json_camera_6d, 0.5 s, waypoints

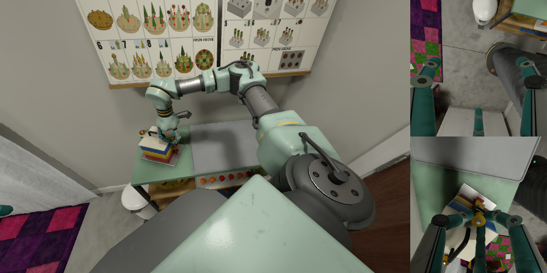R -153 9 641, 0 67 74, -18 73 -66, 22, tips 0 -19 146, 15 11 146, -14 14 146. L -441 188 219, 0 67 75, 64 -57 51, 142, tips 0 82 147, 71 -41 147, -71 -41 147. Base. Head -39 48. Camera 626, 0 -67 -74
{"right": {"position": [-0.153, 0.009, 0.641], "rotation": [0.984, 0.134, -0.122, -0.181, 0.732, -0.657], "gripper": 0.022, "thumb": [0.000, -0.019, 0.146], "index": [0.015, 0.011, 0.146], "middle": [-0.014, 0.014, 0.146]}, "left": {"position": [-0.441, 0.188, 0.219], "rotation": [-0.766, -0.479, 0.428, 0.642, -0.571, 0.511], "gripper": 0.142, "thumb": [0.000, 0.082, 0.147], "index": [0.071, -0.041, 0.147], "middle": [-0.071, -0.041, 0.147]}, "base": [0.000, 0.000, 0.000], "head": [-0.684, 0.837]}

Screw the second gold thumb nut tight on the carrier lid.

{"right": {"position": [-0.153, 0.008, 0.641], "rotation": [0.997, 0.059, -0.056, -0.081, 0.742, -0.666], "gripper": 0.037, "thumb": [0.000, -0.026, 0.147], "index": [0.022, 0.013, 0.147], "middle": [-0.023, 0.015, 0.146]}, "left": {"position": [-0.440, 0.188, 0.219], "rotation": [-0.766, -0.479, 0.428, 0.642, -0.572, 0.510], "gripper": 0.142, "thumb": [0.000, 0.082, 0.147], "index": [0.071, -0.041, 0.147], "middle": [-0.071, -0.041, 0.147]}, "base": [0.000, 0.000, 0.000], "head": [-0.683, 0.837]}
